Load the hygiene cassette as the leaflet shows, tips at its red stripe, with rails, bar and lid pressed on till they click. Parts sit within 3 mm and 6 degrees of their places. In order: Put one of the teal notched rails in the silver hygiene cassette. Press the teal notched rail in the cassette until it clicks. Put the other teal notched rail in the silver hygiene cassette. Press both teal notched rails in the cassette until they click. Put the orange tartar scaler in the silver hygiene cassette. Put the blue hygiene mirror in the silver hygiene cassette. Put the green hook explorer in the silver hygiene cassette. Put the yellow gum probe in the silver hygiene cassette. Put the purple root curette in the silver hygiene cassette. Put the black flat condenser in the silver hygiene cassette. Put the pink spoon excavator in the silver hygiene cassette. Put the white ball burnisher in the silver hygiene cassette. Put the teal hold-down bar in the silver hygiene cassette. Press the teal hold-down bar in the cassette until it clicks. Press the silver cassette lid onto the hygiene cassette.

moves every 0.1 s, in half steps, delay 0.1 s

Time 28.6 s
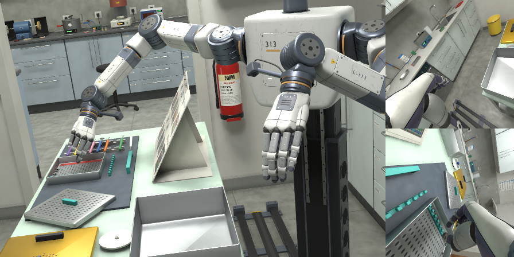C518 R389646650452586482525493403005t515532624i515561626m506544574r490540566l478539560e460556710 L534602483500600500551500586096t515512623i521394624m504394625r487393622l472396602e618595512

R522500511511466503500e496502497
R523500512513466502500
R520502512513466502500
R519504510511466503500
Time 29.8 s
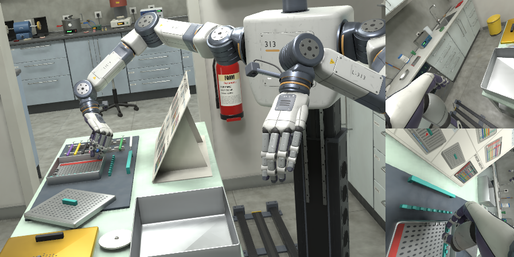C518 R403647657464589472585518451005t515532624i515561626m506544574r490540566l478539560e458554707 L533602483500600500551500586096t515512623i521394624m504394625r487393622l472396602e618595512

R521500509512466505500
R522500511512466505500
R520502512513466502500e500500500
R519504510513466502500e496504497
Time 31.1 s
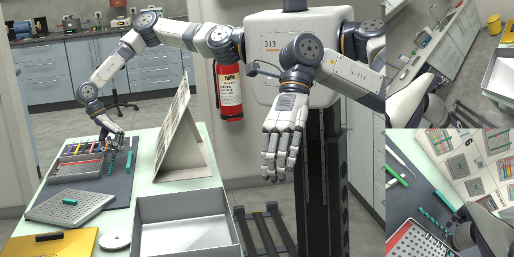C518 R412650662475593473596527505005t515532624i515561626m506544574r490540566l478539560e457553706 L533602483500600500551500586096t515512623i521394624m504394625r487393622l472396602e618595512

R502530499
R500536500
R500532500
R500518500501498502500
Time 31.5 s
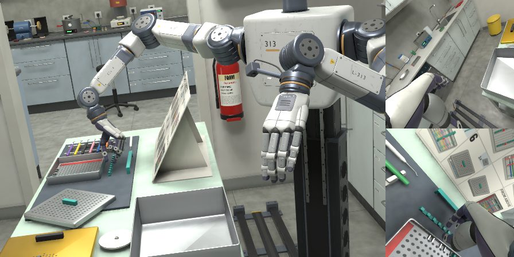C518 R413655661475593473596527505005t515532624i515561626m506544574r490540566l478539560e455555704 L533602483500600500551500586096t515512623i521394624m504394625r487393622l472396602e618595512

R501506502
Ri500501500
hold
Rt500505500i501496500
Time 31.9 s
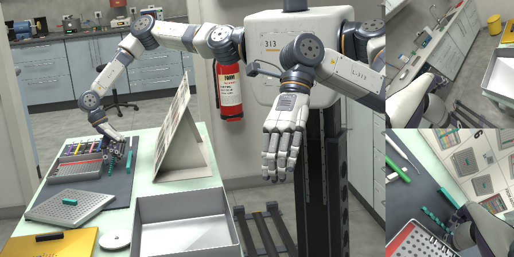C518 R413657661475593473596528506004t515532624i516560625m506544574r490540566l478539560e455556704 L533602483500600500551500586096t515512623i521394624m504394625r487393622l472396602e618595512

Rt500504500
Rt500504500
Rt500504500i501495500
Rt500502499i500497499
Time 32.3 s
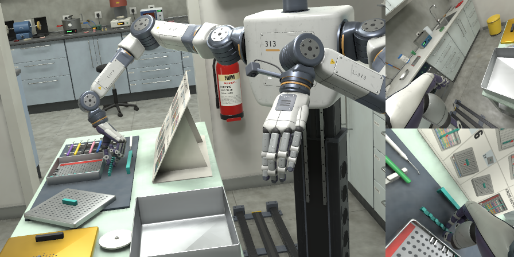C518 R413657662475593473596528506000t515536624i516557626m506544574r490540566l478539560e455556704 L533602483500600500551500586096t515512623i521394624m504394625r487393622l472396602e618595512

Rt501506498i501493497m500500498r500500498l501500498
Rt501507497i501492496m500500497r500500497
Rt501506498i501494498m500500497l501500497
Rt500504499i500497499m500500497r500500497l501500497
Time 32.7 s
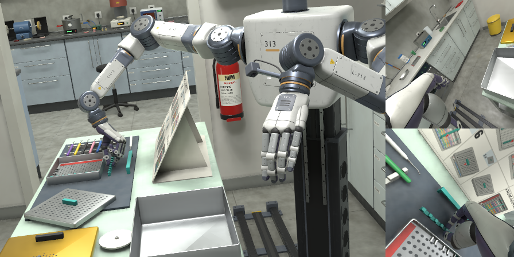C518 R413657662475593473596528506000t515537624i516555625m506544572r490540564l479539558e455556704 L533602483500600500551500586096t515512623i521394624m504394625r487393622l472396602e618595512

Rt500503499m500500497r500500497
Rm500500497l500501498
Rr500501498l501499499
hold
Rm500500499
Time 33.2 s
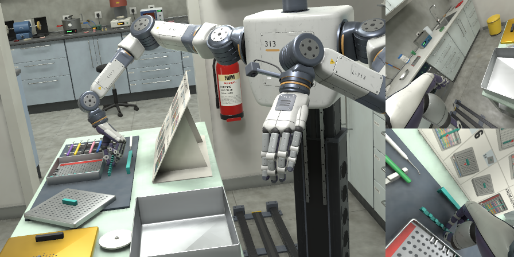C518 R413657662475593473596528506000t515536624i516556625m506544568r491541560l480539555e455556704 L533602483500600500551500586096t515512623i521394624m504394625r487393622l472396602e618595512

hold
Rl500500499
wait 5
R500482500
R500462500500502500500
R497444499500506500500
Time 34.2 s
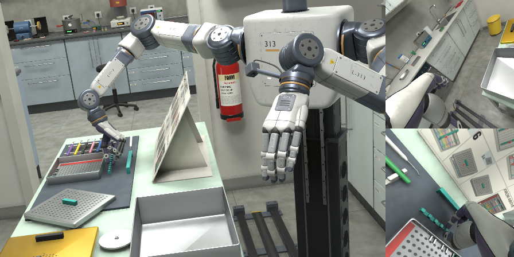C518 R413655662475593473596528506000t515536624i516556625m506544568r491541560l479538554e455555704 L533602483500600500551500586096t515512623i521394624m504394625r487393622l472396602e618595512

R493438499500512500500
R484456500500522500500
R478484501499530498500
R471498502500534500500
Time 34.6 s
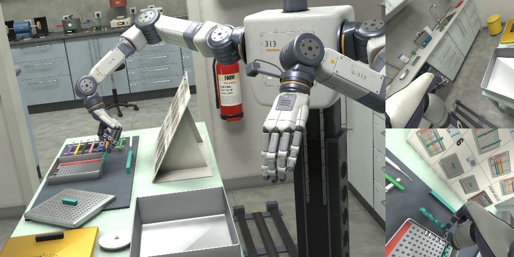C518 R411645662472593475596528497000t515536624i516556625m506544568r491541560l479538554e458551707 L534602483500600500551500586096t515512623i521394624m504394625r487393622l472396602e618595512

R472502499500536500500
R472500499498536501500
R475500500498536501500
R475500500500536500500
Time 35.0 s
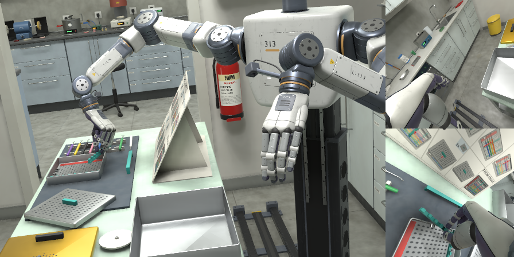C518 R405645662467593483592528472000t515536624i516556625m506544568r491541560l479538554e458552706 L533602483500600500551500586096t515512623i521394624m504394625r487393622l472396602e618595512

R473502501500536500500e497508499
R470502500500536500500e498512501
R472502499500534500500e500506500
R472500499500534500500
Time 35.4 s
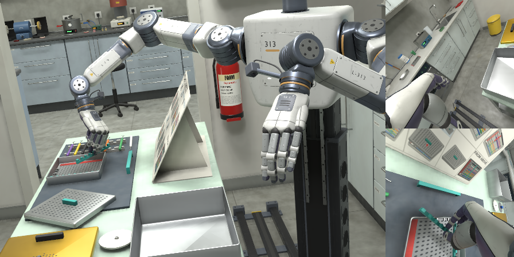C518 R398645663464593494580527446000t515536624i516556625m506544568r491541560l479538554e457553706 L533602483500600500551500586096t515512623i521394624m504394625r487393622l472396602e618595512

R474500498501536502500
R472500499499536503500
R473500501498536501500
R473500501500536500500
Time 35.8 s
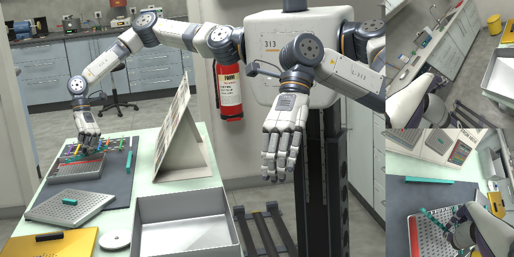C518 R392645663463593503563528427000t515536624i516556625m506544568r491541560l479538554e456553705 L533602483500600500551500586096t515512623i521394624m504394625r487393622l472396602e618595512

R472502499500536500500
R472504499500534500500
R472504499500534500500
R477508499500528500500
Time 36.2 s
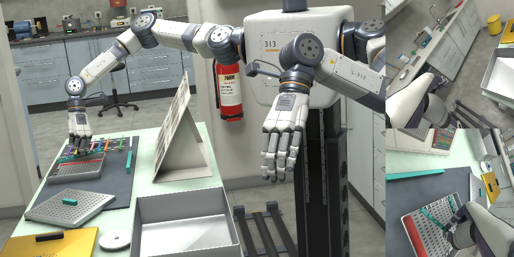C518 R387646663465593512544527415000t515536624i516556625m506544568r491541560l479538554e455554704 L533602483500600500551500586096t515512623i521394624m504394625r487393622l472396602e618595512

R484512500501520502500
R491510500501512502500
hold
hold
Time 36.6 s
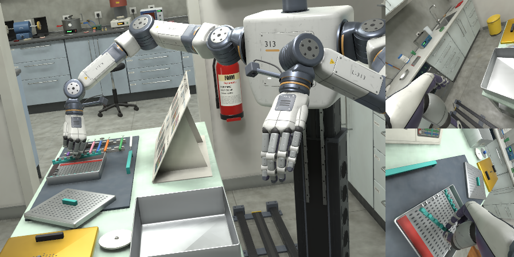C518 R383648663467593518530528409000t515536624i516556625m506544568r491541560l479538554e454555702 L533602483500600500551500586096t515512623i521394624m504394625r487393622l472396602e618595512

hold
R502512499497506499500
R502522499496514500500
R501522497498522501500
R499514498500530500500
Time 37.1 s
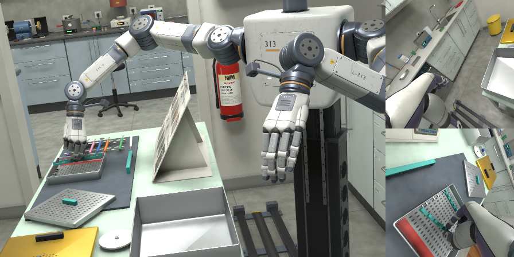C518 R384650663468593518525526407000t515536624i516556625m506544568r491541560l479538554e453555702 L533602483500600500551500586096t515512623i521394624m504394625r487393622l472396602e618595512

R499512498500530500500
R499512498498526501500
R499508498498516501500
hold
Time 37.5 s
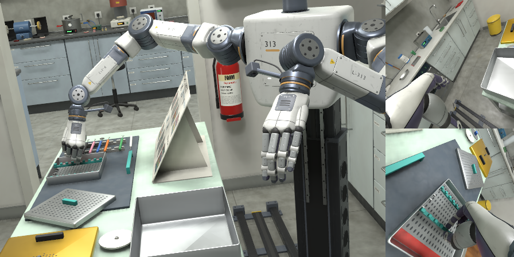C518 R384653663472593524505526404000t515536624i516556625m506544568r491541560l479538554e453555702 L533602483500600500551500586096t515512623i521394624m504394625r487393622l472396602e618595512

R500500500
hold
hold
R500504500502500499500
R500510500504498500500
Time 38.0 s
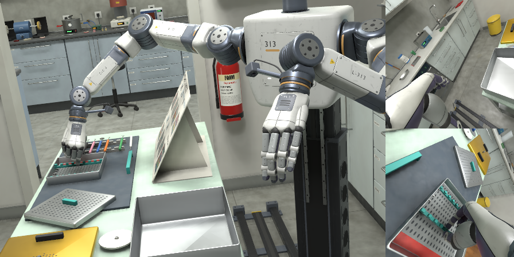C518 R384653663473593524503526403000t515536624i516556625m506544568r491541560l479538554e453554702 L533602483500600500551500586096t515512623i521394624m504394625r487393622l472396602e618595512

R502512499
R500512500
hold
hold
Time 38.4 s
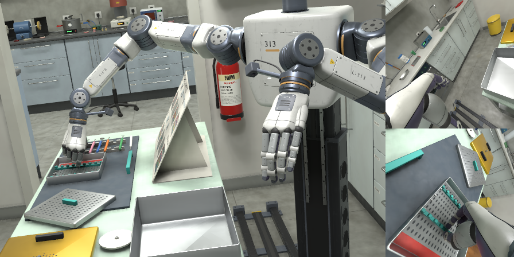C518 R384655663473593525504527404000t515536624i516556625m506544568r491541560l479538554e452555701 L533602483500600500551500586096t515512623i521394624m504394625r487393622l472396602e618595512

R502500499
hold
Rt500503499i500498499
Rt500501500i500499500
Rt500499500i500501500
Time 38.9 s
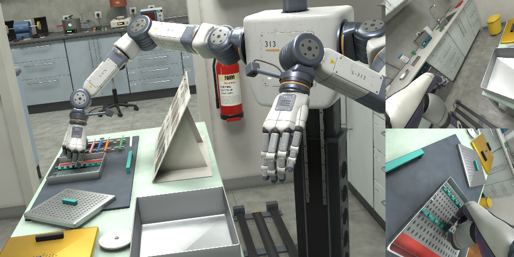C518 R384656663472593525504527404000t515536624i516556625m506544568r491541560l479538554e452555701 L533602483500600500551500586096t515512623i521394624m504394625r487393622l472396602e618595512

Rt500497500i500503500
Rt500497500
hold
Ri499503500m500500502r500500502l500500502
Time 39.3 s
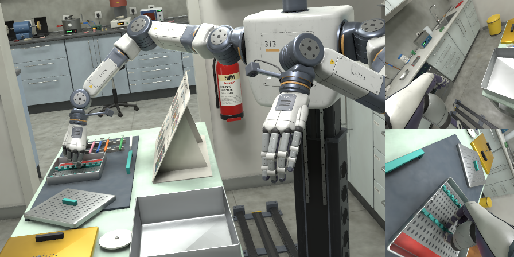C518 R384656663472593525504527404002t515534624i516558625m506544568r491541560l479538554e452555701 L533602483500600500551500586096t515512623i521394624m504394625r487393622l472396602e618595512

Rt500499500m500499504r499500503l500500503
R500498500i499503500r499500503
R499486503495500498500t500499500m500499503
R499476507490500499500m500500502r500500502l500500501
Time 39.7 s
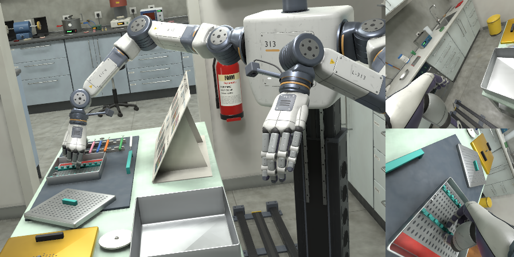C518 R384656663473593525504527404005t515533624i515561625m506543571r490541563l479538557e452555701 L533602483500600500551500586096t515512623i521394624m504394625r487393622l472396602e618595512

R500480512478500498500m500500502r500500502l500500501
R500490516469500497500m500501502r500500502l500500501
R498498517464500497500l500501501
R498502517464498497500r500499501
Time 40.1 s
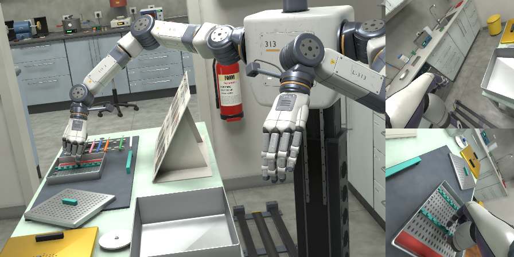C518 R384652665474596511504513401006t515532624i515562625m507543574r490541565l479538558e455556704 L533602483500600500551500586096t515512623i521394624m504394625r487393622l472396602e618595512

R498508517467498498500l500501501e502534508
R499510514469500499500
R499514507482500501500
R497518504
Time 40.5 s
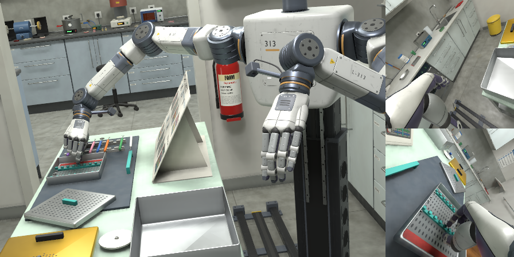C518 R384654667475596486505487401006t515532624i515562625m507544574r490540566l478539559e455562706 L533602483500600500551500586096t515512623i521394624m504394625r487393622l472396602e618594512

R499518498500500500500
R500520500
R499520503i500499501
hold
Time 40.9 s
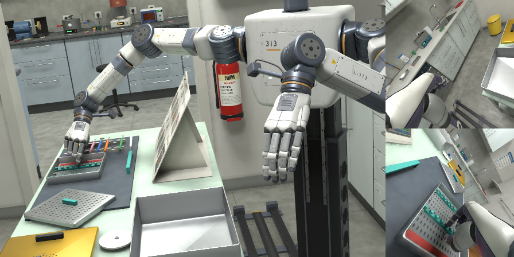C518 R384655667475595484505485401006t515532624i515562625m507544574r490540566l478539559e454563704 L534602483500600500551500586096t515512623i521394624m504394625r487393622l472396602e618594512

hold
hold
hold
R499520503
R499522503
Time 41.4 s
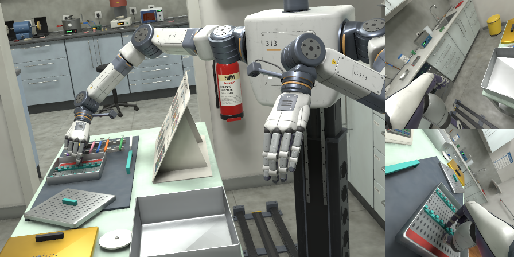C518 R384655667474595483505484401006t515532624i515562626m507544574r490540566l478539559e454564704 L534602483500600500551500586096t515512623i521394624m504394625r487393622l472396602e618595512

hold
Ri500501500
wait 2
R499504503
R499486498
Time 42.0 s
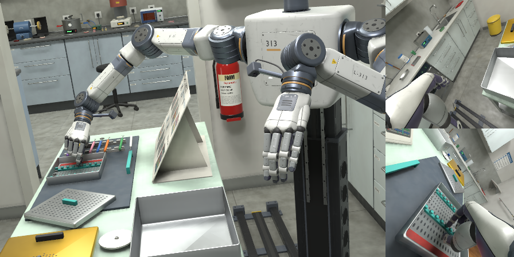C518 R384655667474595483505484401006t515532624i515562625m507544575r490540566l478539559e454564704 L534602483500600500551500586096t515512623i521394624m504394625r487393622l472396602e618595512

R499482469
R502484435
R506490416
R504496417
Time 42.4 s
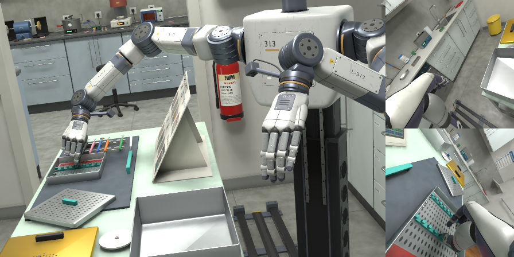C518 R384652661475596485505486401006t515532624i515563625m507544575r490540566l478539559e455562705 L533602484500600500551500586096t515512623i521394624m504394625r487393622l472396602e618594512

R503510439
R499518462
R499520482
R502518495
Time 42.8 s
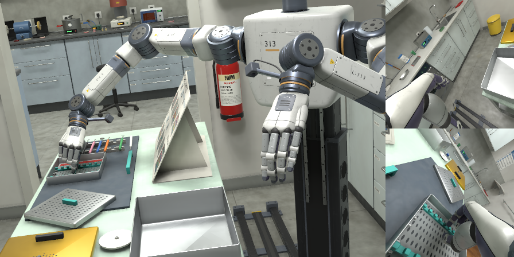C518 R384654647475596485505486401005t515532624i516561625m507544575r490540566l478539559e452563702 L533602483500600500551500586096t515512623i521394624m504394625r487393622l472396602e618594512

R501524502
R500530500
hold
R501530502i499504502
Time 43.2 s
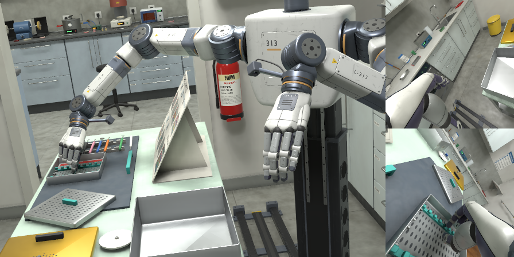C518 R384654646474595484504484401005t515532624i516560624m507544575r490540566l478539559e452563701 L534602483500600500551500586096t515512623i521394624m504394625r487393622l472396602e618594512

hold
Ri499505502
R500528500i499503501
R500512500t501504499i501497499m500500499
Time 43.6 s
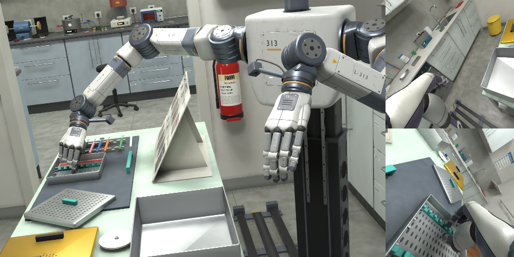C518 R384654647474595483504484401005t515532624i516560625m507544575r490540566l478539559e452563701 L534602483500600500551500586096t515512623i521394624m504394625r487393622l472396602e618595512

R501492502t501509498i501493498m500500497r500500497l501500498
R504468511503506496500t501512496i502488496
R506448527500518496500m500500497r500500497l501501497e531472535
R512460542499528494500t499493502i499507502m500500502r500500502l500500502e539476540
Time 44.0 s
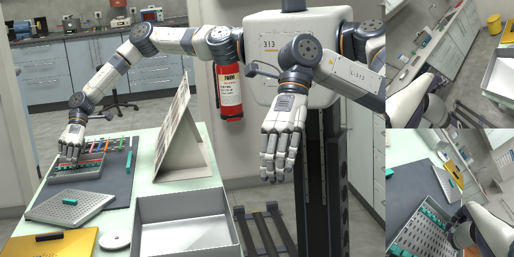C518 R384650648476596486501485401000t516541622i517553623m507544572r490540563l479539557e454561703 L533602483500600500551500586096t515512623i521394624m504394625r487393622l472396602e618595512

R514484550499534494500r500500502l500500502e535476533
R512500555498536492500e533478530
R511504556498538492500r500500501l500500501
R512502555498538492500
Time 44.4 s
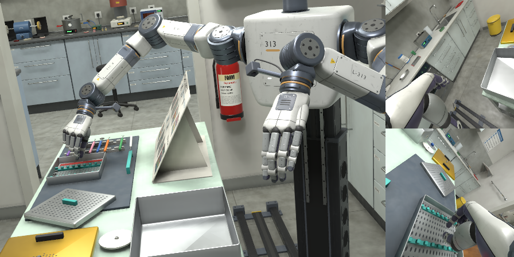C518 R387647659478597490476485404004t515533624i516560625m507544574r490540565l479539559e461556711 L533602483500600500551500586096t515512623i521394624m504394625r487393622l472396602e618595512

R515500556498538492500
R513500557498538492500
R512500555501536493500
R512502555501536493500
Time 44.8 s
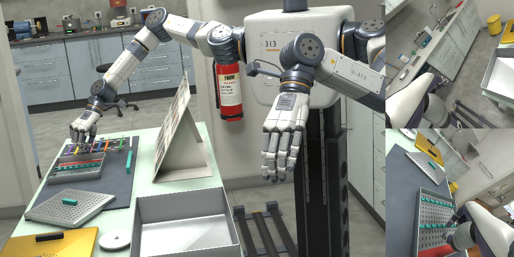C518 R390647671481598494449485415005t515533624i516560625m507544574r490540566l478539560e468552716 L534602483500600500551500586096t515512623i521394624m504394625r487393622l472396602e618595512

R512502555498538492500
R513500557498538492500
R513500557498538492500
R512500558498538492500
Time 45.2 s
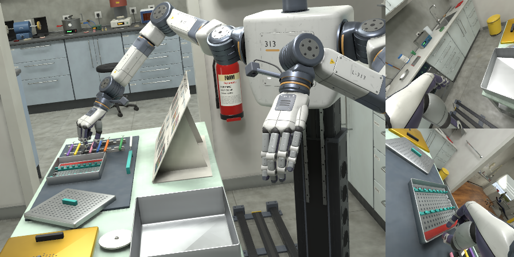C518 R393647683486599498427488433005t515533624i516560625m507544574r490540566l478539560e473547718 L533602483500600500551500586096t515512623i521394624m504394625r487393622l472396602e618595512

R511500556498538492500
R512500555501538493500
R512500555501538493500
R512500555498538492500
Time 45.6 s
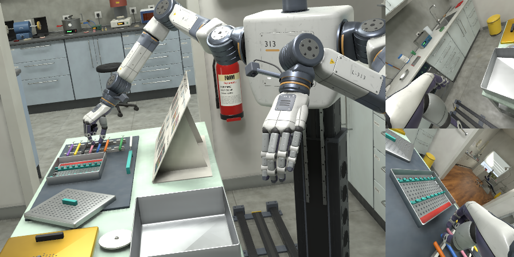C518 R396647695491600500411492456005t515533624i516560625m507544574r490540566l478539560e476543719 L533602483500600500551500586096t515512623i521394624m504394625r487393622l472396602e618595512

R512502558498538492500
R512502558500536491500
R511504553500534491500
R509510541499528494500
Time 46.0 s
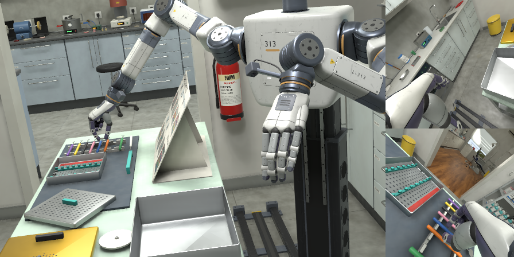C518 R398647706497600500402497479005t515533624i516560625m507544574r490540566l478539560e477539718 L533602483500600500551500586096t515512623i521394624m504394625r487393622l472396602e618595512

R507514528500520496500
R503510514499512498500
R501504506500504500500
hold
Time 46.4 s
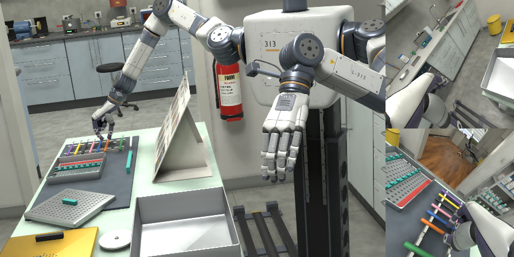C518 R400649712500600499400500495005t515533624i516560625m507544574r490540566l478539560e476538717 L533602483500600500551500586096t515512623i521394624m504394625r487393622l472396602e618595512

R500500500
R500502500
R497516499
R497528499502498499500
R498534501
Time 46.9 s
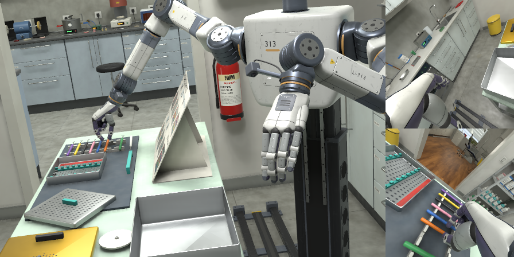C518 R400650712500600500400500495005t515533624i516560625m507544574r490540566l478539560e476539718 L533602483500600500551500586096t515512623i521394624m504394625r487393622l472396602e618595512

R500530500
R500518500
R502506499
hold
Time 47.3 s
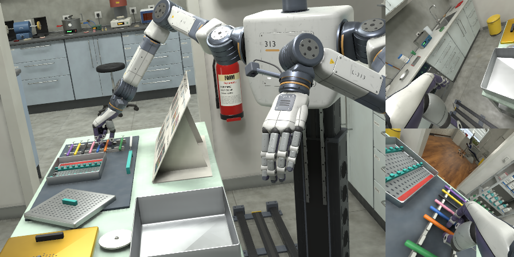C518 R400656712500600500400500494005t515533624i516560625m507544574r490540566l478539560e475544719 L533602483500600500551500586096t515512623i521394624m504394625r487393622l472396602e618595512

hold
Rt500504500i500497500
hold
Rt500504500i500497500
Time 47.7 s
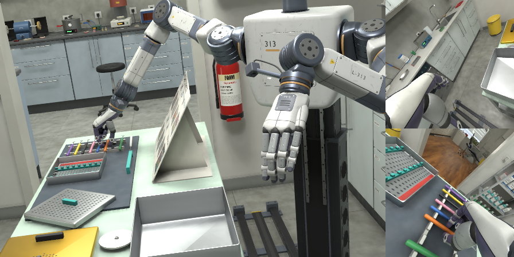C518 R400656712500600500400500494004t515533624i516560625m507544574r490540566l478539560e475545719 L533602483500600500551500586096t515512623i521394624m504394625r487393622l472396602e618595512

Rt500504500i500496500
Rt500501500i500499500
Rt501505498i501495498m500499498r500501498l501500498
Rt501506498i501494498m500500497r500500497
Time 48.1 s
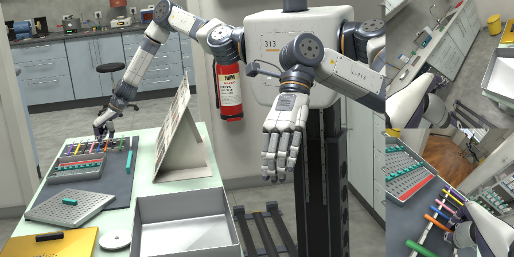C518 R400656712500600500400500494000t515536625i516558626m507544574r490540566l478539560e475545719 L533602483500600500551500586096t515512623i521394624m504394625r487393622l472396602e618595512

Rt501508498i501493498l501500497
R500498500m500500497r500500497
R500484500m500500497r500500497l500500498
R499468498m500500497r500500497l500500498
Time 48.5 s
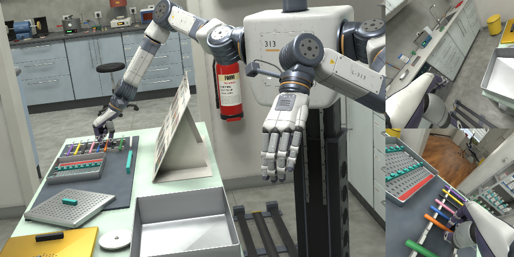C518 R400656712500600500400500494000t515537624i516557625m507544571r490540563l479539557e475544719 L533602483500600500551500586096t515512623i521394624m504394625r487393622l472396602e618595512

R494456485501500502500m500500497r500500497l500500498
R489452465
R481468437499500503500m500500497r500501498l500501498
R475488413499500503500
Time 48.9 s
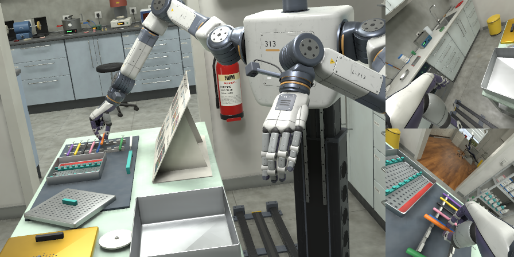C518 R398647708499600501400499494000t515537624i516557625m507544567r490540559l479539554e475537716 L533602483500600500551500586096t515512623i521394624m504394625r487393622l472396602e618595512

R470500400499500503500e458498466
R469502398499500503500m500500499r500501499l500501499
R469502398499500503500
R470500400500500504500
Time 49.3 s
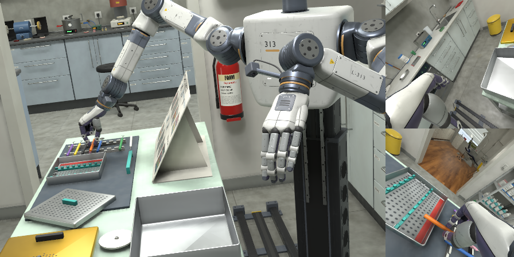C518 R392646687497600500400497494000t515537624i516557625m507544565r490541558l478541553e467535709 L533602483500600500551500586096t515512623i521394624m504394625r487393622l472396602e618595512

R470500402500500504500
R470500402497500504500
R471502406499500503500
R473502414500500504500
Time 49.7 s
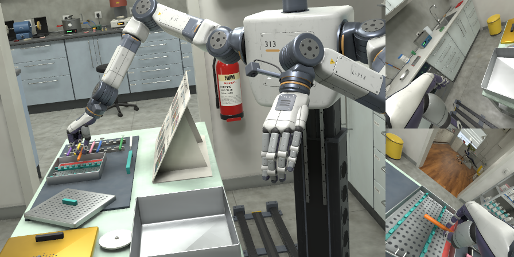C518 R385646666495600500400495494000t515537624i516557625m507544565r490541558l478541552e459539703 L533602483500600500551500586096t515512623i521394624m504394625r487393622l472396602e618595512

R480508436
R488512461
R495510482
hold
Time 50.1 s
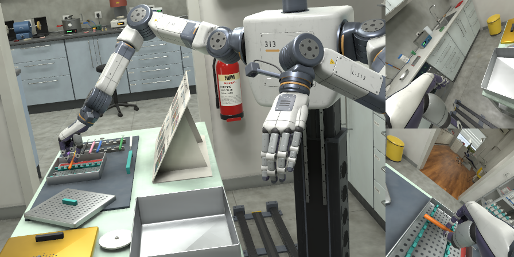C518 R382648654493600500400493494000t515537624i516557625m507544565r490541558l478541552e453546699 L533602483500600500551500586096t515512623i521394624m504394625r487393622l472396602e618595512

hold
hold
R500510500496500500500
R502522499493500499500
R502530499
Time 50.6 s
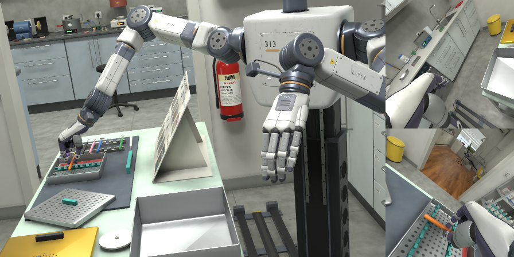C518 R382649654493600499400493494000t515537624i516557625m507544565r490541558l478541552e453547699 L533602483500600500551500586096t515512623i521394624m504394625r487393622l472396602e618595512

R500528500
R500524500
R500516500
R500508500
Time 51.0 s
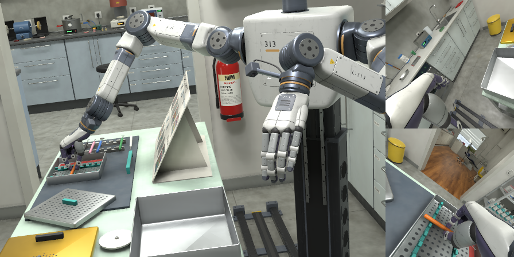C518 R382655654493600497400493495000t515537624i516557625m507544565r490541558l478541552e452551699 L533602483500600500551500586096t515512623i521394624m504394625r487393622l472396602e618595512

R500504500
hold
hold
Rt500503499i501496499
Rt500499500i500499500
